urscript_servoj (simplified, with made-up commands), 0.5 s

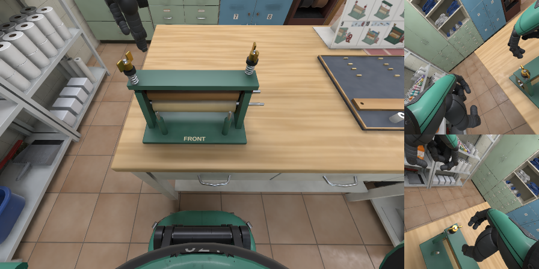R joints 142 17 -95 104 95 -68 60, 446 110 253, 1 -1 -100, 86 51 0, 45, tips 15 17 124, 24 77 125, 6 77 125, -10 40 66, -21 39 59. L joints 92 85 -36 127 90 -97 40, 421 308 278, 0 0 -100, -100 0 0, 18, tips 17 -24 107, 17 -70 107, 6 -43 74, -10 -40 66, -21 -39 60. Torso joints 158. Base. Head 0 46. Camera 179 0 380, 50 0 -86, 0 -100 0
right: servoj([2.4782, 0.3003, -1.6609, 1.8158, 1.6514, -1.1825, 1.0525])
right: rq_move(135)
right: set_thumb([0.015, 0.017, 0.124])
right: set_index([0.024, 0.077, 0.125])
right: set_middle([0.006, 0.077, 0.125])
right: set_ring([-0.010, 0.040, 0.066])
right: set_little([-0.021, 0.039, 0.059])
left: servoj([1.6110, 1.4832, -0.6246, 2.2168, 1.5768, -1.6870, 0.6966])
left: rq_move(207)
left: set_thumb([0.017, -0.024, 0.107])
left: set_index([0.017, -0.070, 0.107])
left: set_middle([0.006, -0.043, 0.074])
left: set_ring([-0.010, -0.040, 0.066])
left: set_little([-0.021, -0.039, 0.060])
set_torso([0.158])
set_base([0.000, 0.000, 0.0000])
set_head([-0.0007, 0.8026])

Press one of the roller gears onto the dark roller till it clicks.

right: servoj([2.5065, 0.6593, -1.7252, 2.0082, 1.6385, -1.2286, 0.9418])
right: rq_move(120)
right: set_thumb([0.015, 0.014, 0.124])
right: set_index([0.024, 0.080, 0.125])
right: set_middle([0.006, 0.080, 0.125])
left: servoj([1.6114, 1.4821, -0.6242, 2.2169, 1.5761, -1.6884, 0.6968])
left: set_thumb([0.016, -0.023, 0.107])
left: set_middle([0.006, -0.043, 0.073])
left: set_ring([-0.010, -0.040, 0.065])
